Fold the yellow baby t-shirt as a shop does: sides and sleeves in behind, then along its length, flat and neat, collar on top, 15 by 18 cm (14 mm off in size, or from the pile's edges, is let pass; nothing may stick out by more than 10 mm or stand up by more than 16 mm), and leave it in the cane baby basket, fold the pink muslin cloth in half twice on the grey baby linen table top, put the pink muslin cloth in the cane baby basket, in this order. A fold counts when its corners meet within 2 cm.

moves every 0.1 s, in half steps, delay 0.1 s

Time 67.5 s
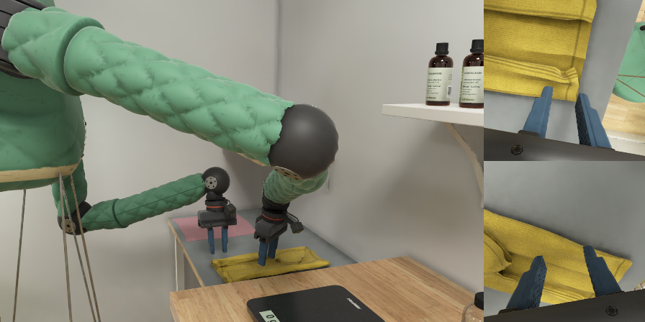C511 R517628538487598514444504417045e520524414 L483632560504599487405500468028e362613592

R466496485506526510500
R464496486506526510496
R464498488505524509500
R465500490507524508500 L498498501
R468500493506524506500
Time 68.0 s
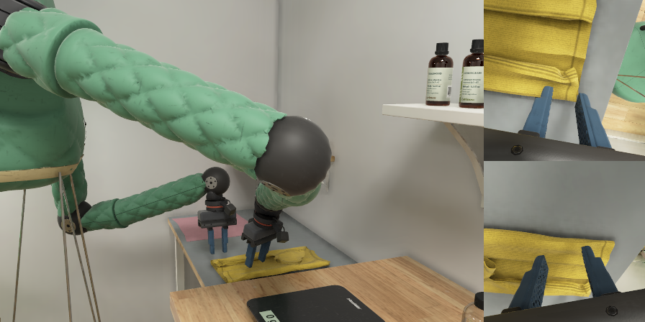C511 R509628534482596523427502432041e516528405 L483632560504599487405500468028e362613592

R468502493506524506497e485512478
R468500495506522506500
R469502497506520503500
R471504498505520504500
R472504500505518504500
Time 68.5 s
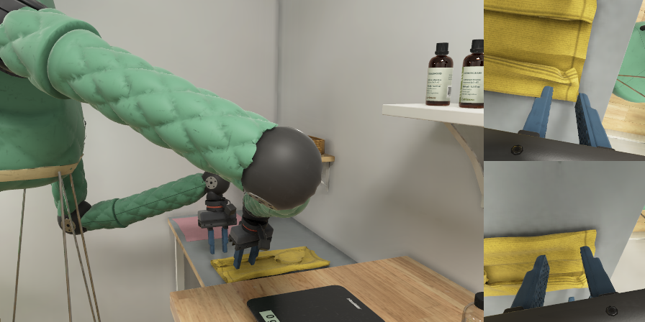C511 R501629532482593531414501449038e511532398 L483632560504599487405500468028e362613592

R472504500505516504500
R475504500504516503503
R480504502504514503500
R479506503504512503500
R481504504503512501495
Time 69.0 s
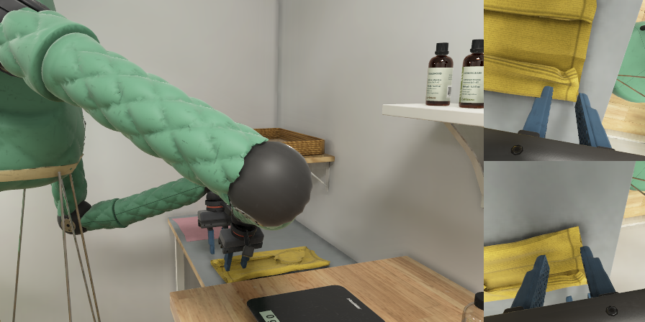C511 R495631532484591537408500462041e507536394 L483632560504599487405500468028e362613592

R483502503503510501500
R489500501
R497498502502502499500
hold
hold
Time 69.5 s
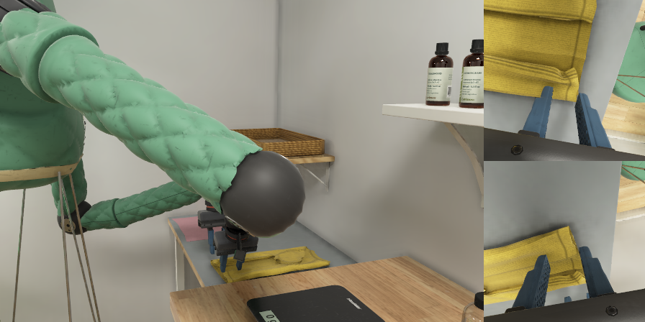C511 R492632532486591540405500468036e505539392 L483632560504599487405500468028e362613592

hold
R496498500
hold
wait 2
R501502502 L498504501500500500504
R501508502 L498510501
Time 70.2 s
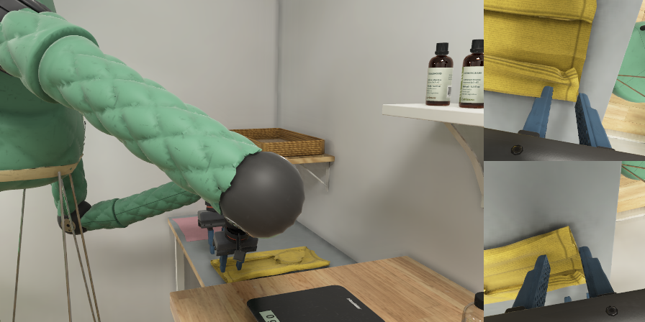C511 R492632532486590540405500468036e505539392 L483632560504599487405500468028e362613592

R502514503 L498514501
R504516503 L498516501
R504516503 L498518501
R504516503 L498520501499500498504e502504495
R504514503e507502512 L498516501e503504494
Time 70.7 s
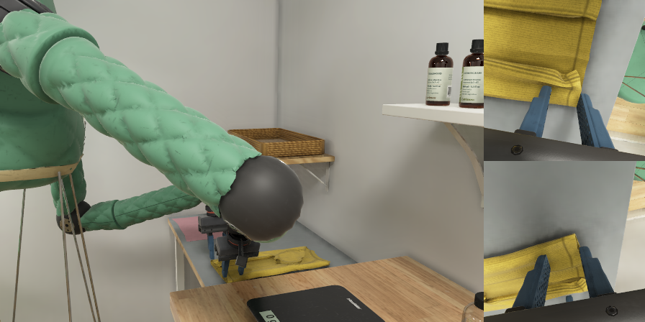C511 R494636533486590540405500468036e505541393 L483636560504599487405499468036e361613592

R503510501 L498512501e504502495
R501504502
hold
hold
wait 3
R497498502 L498500501
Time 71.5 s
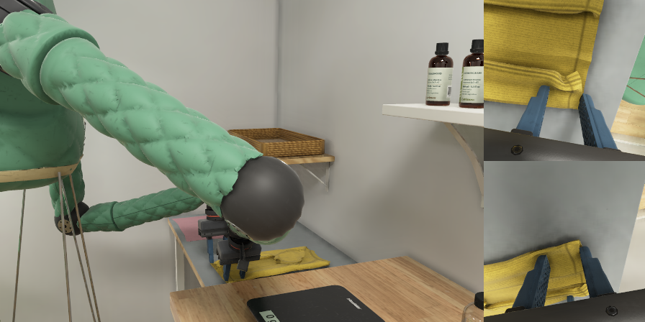C511 R495638533486590540405500468036e505541394 L483639560504599486405500468036e360614591

R497500502
R497502502 L497500499
R497502504 L497500499
R496502505
R497502504 L498500501
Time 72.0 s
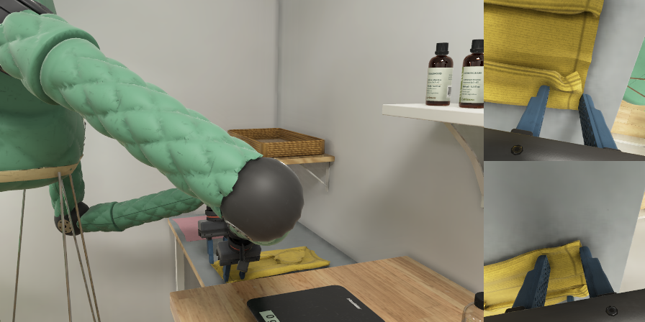C511 R495639533486590540405500468036e505541395 L483639560504599487405500468036e359614591

R497502502 L498500501
R497502502 L498500501
R497502502 L498500501
R497502502500500500494 L498500501500500500494
R499502503 L500502500
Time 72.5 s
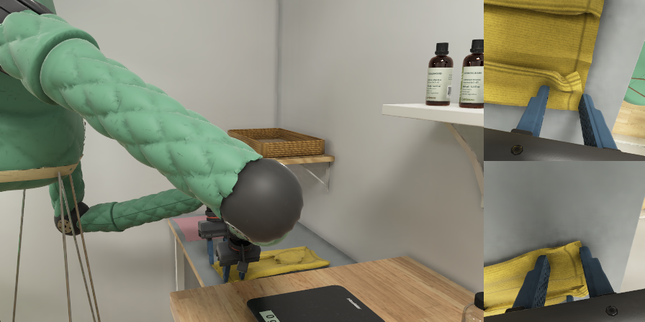C511 R494640533486590540405500468036e505542395 L483640560504599487405500468036e359614591

R502502503499500498490 L501500502500500500495
L504500503
R504502503500500500495 L504500503500500500495
R504502503 L504500503
R504502503500500500495 L501500502500500500496
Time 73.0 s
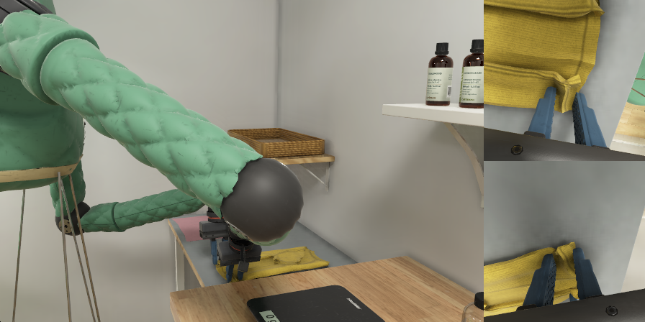C511 R495640534486590540405500468022e505542396 L484640560504599487405500468021e360614591

R504502503 L502500503
R504504503499500498495 L502500503500500500495
R504502503 L504500503
R504502503499500498496 L503502501500500500496
L501502502
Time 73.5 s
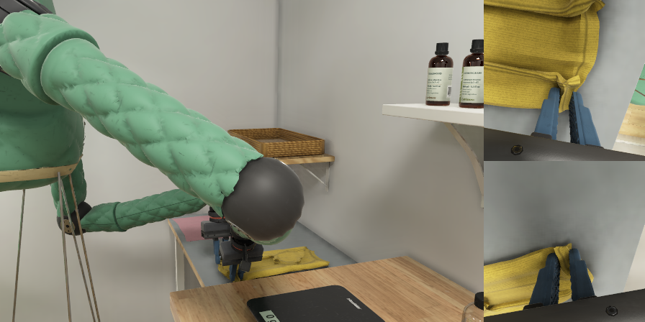C511 R496640534486590540405500468010e506542396 L485640561504599487405500468010e362614591

R503504501500500500496 L501502502500500500496
R503504501 L502502503
R503502501 L502500503
R504502503 L502502503
R504504503 L501502502
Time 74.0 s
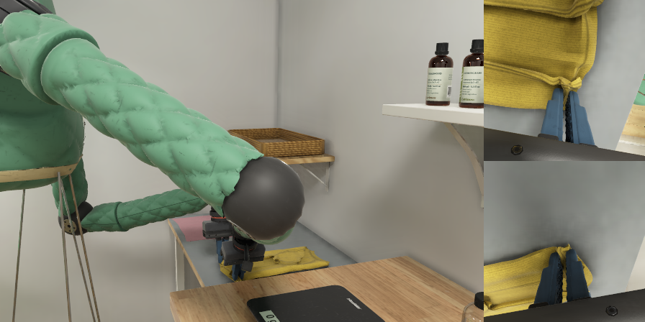C511 R497640535486590541405500468006e506542396 L486640561504599487405499468005e363613591

L501502502500500500490
hold
hold
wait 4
R497498499 L496498500
R495496498 L493494499
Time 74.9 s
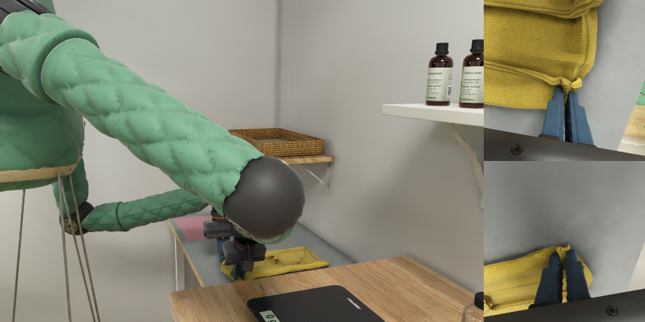C511 R498640535486590541405500468006e506542397 L487640561504599487405499468004e363613591

R494492497 L490490499
R491490496 L490488499
R489488497 L489488497
R486490496 L486492496
R484494495 L484494495
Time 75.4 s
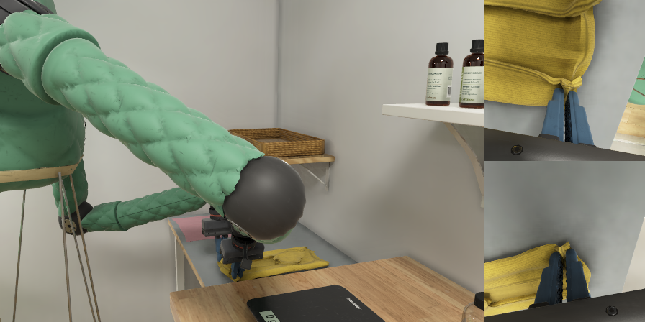C511 R496638534486590540405500468006e506541395 L485638561504599487405499468004e362614592

R483496494 L483496494
R481496495 L482496492
R478496494 L480496493
R475496493 L477496492
R474496491 L474496490
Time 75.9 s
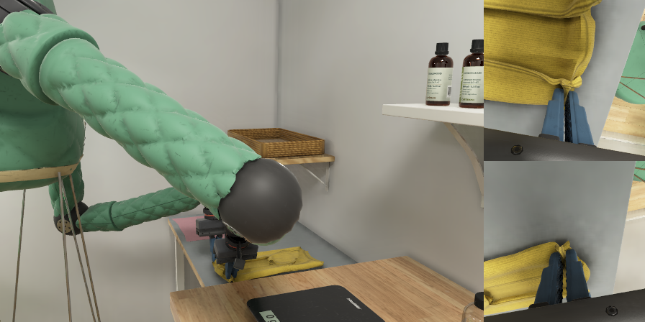C511 R492637532486590540405500468006e505542394 L481637559504599487405500468004e359614591

R471496489 L471498489
R470496487 L469498490
R466496485e495500491 L466496489e477500492
R463496487e496502493 L463496487e474500490
R460498486e492504491 L461498483e473500492
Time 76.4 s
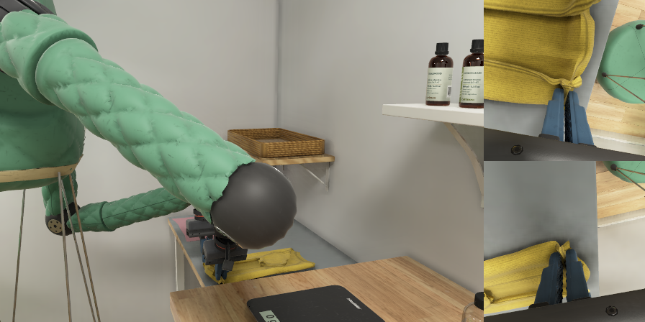C511 R485637529486590540405500468006e502542390 L473637556504599487405500468004e352614591

R457498485 L459498484e472500495
R459496484 L459498484e470498496
R456496483 L458496482e469498494
R453498483 L455498482e467498494
R452498481 L452498481e465498495
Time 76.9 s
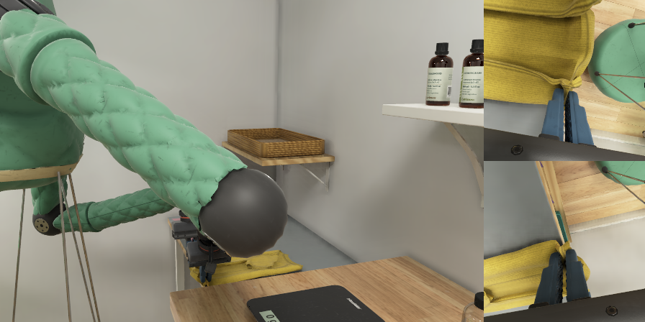C511 R474637525486590540405500468006e499544386 L463637551504599487405500468004e343613589

R452498481 L452498481500502500500e465496495
R452498481 L452498481e465496495
R453498483 L453498483
R455498482 L455498482
R455498482 L455498482
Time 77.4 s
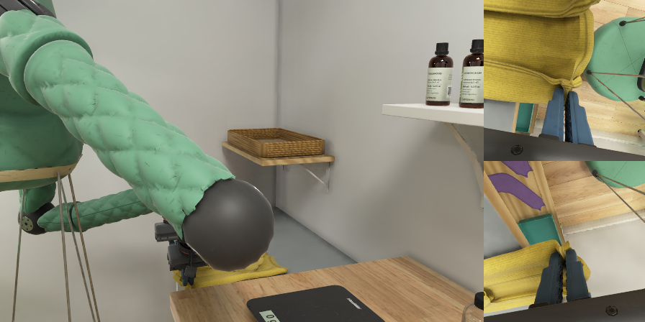C511 R463636520486590540405500468006e495546382 L451637546504599487405500468004e332612588

R459498484 L457498485
R459498484 L460498486
R462498485e491504492 L462500485
R464498486 L464500486
R468498488 L468498488
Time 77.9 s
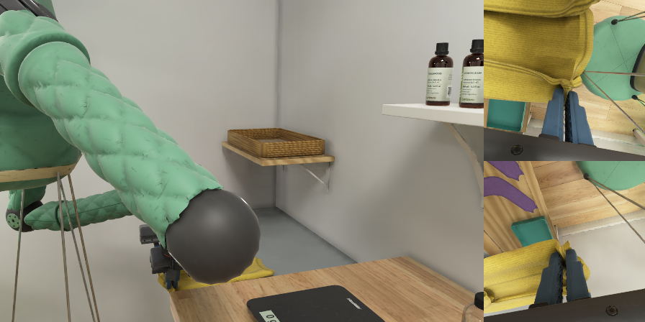C511 R453636515486590540405500468006e490549378 L441637542504599487405500468004e323610588

R480498493 L481498495
hold
L498498501
R499498503
hold
